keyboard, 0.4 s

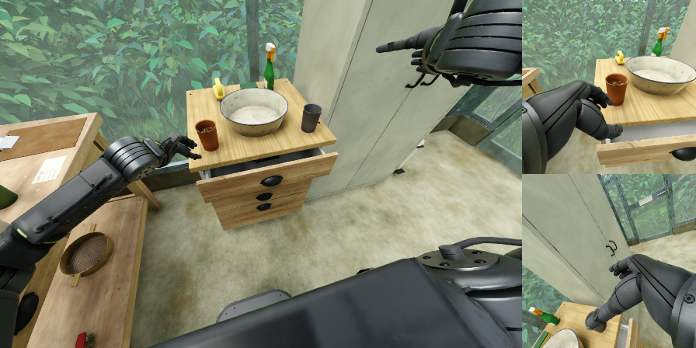R 279 123 416, -32 38 87, 95 9 30, 81, tips 13 -10 103, 18 89 104, 3 90 105, -11 90 102, -24 88 86. L -199 384 394, 54 77 34, 49 4 -87, 40, tips 13 -17 104, 18 -68 105, 3 -72 105, -10 -72 102, -24 -74 92. Camera 654, 0 78 62, 100 0 0

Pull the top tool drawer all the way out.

L> d38 f44 w6 i5 e1 j16 z12 thumb 1 1 0 middle 0 2 0
